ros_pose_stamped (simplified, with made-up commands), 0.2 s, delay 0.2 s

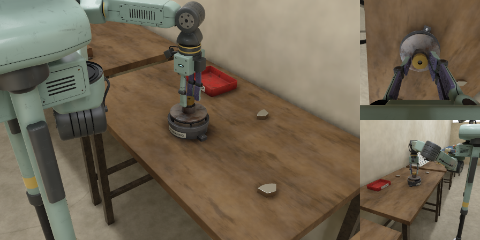R 577 35 876, 0 0 -100, 95 31 0, 43. Base. Camera 6 -694 1404, 50 67 -55, 81 -59 0
pose: {position: {x: 0.5773, y: 0.0354, z: 0.8757}, orientation: {x: -0.588, y: -0.809, z: 0.000, w: 0.000}}
gripper: {position: 0.0433}
base: {forward: 0.0000, left: 0.0000, turn_left: 0.000}

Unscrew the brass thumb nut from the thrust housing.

pose: {position: {x: 0.5767, y: 0.0351, z: 0.8774}, orientation: {x: -0.854, y: -0.519, z: 0.000, w: -0.001}}
base: {forward: -0.0001, left: 0.0000, turn_left: 0.000}
